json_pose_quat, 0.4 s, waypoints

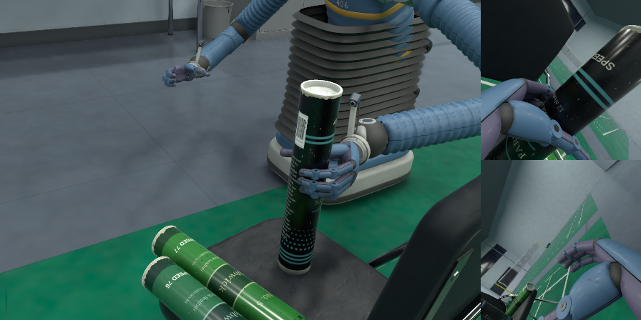R 673 -124 505, 17 97 16, 99 -17 -3, 103, tips 15 -17 142, 23 100 142, 6 100 142, -10 101 137. L 870 688 641, 97 -25 2, -25 -97 1, 71, tips 14 5 143, 23 -81 143, 6 -81 143, -10 -84 138. Camera 1385 1251 1080, -49 -71 -50, -84 53 7
{"right": {"position": [0.673, -0.124, 0.505], "rotation": [0.498, -0.502, -0.411, -0.575], "gripper": 0.103, "thumb": [0.015, -0.017, 0.142], "index": [0.023, 0.100, 0.142], "middle": [0.006, 0.100, 0.142], "ring": [-0.010, 0.101, 0.137]}, "left": {"position": [0.870, 0.688, 0.641], "rotation": [0.096, 0.695, -0.084, 0.707], "gripper": 0.071, "thumb": [0.014, 0.005, 0.143], "index": [0.023, -0.081, 0.143], "middle": [0.006, -0.081, 0.143], "ring": [-0.010, -0.084, 0.138]}}

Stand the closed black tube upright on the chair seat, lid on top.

{"right": {"position": [0.673, -0.124, 0.504], "rotation": [0.498, -0.502, -0.411, -0.576], "gripper": 0.102, "thumb": [0.014, -0.018, 0.141], "middle": [0.006, 0.099, 0.142]}, "left": {"position": [0.870, 0.688, 0.640], "rotation": [0.093, 0.696, -0.086, 0.707], "gripper": 0.073, "thumb": [0.014, 0.007, 0.145], "index": [0.024, -0.082, 0.143], "middle": [0.006, -0.082, 0.143], "ring": [-0.010, -0.085, 0.138]}}
